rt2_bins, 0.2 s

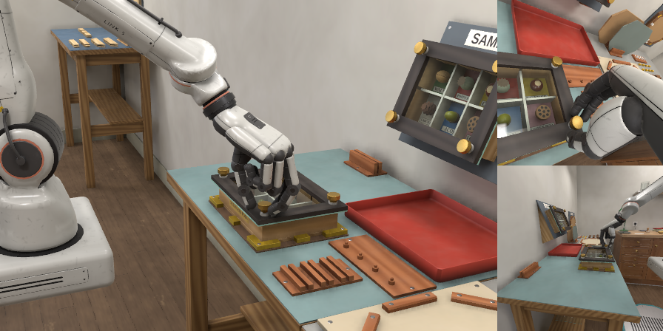R 469 -144 93, 0 0 -100, 75 -66 0, 27, tips 21 42 176, 34 90 178, 9 90 178, -14 57 93, -30 55 84. Base. Camera 14 -1145 555, 37 87 -33, 92 -39 1

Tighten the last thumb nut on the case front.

0 128 128 128 128 128 120 210 128 129 128 128 126 128 128 125 128 128 128 129 128 128 128 128 128 128
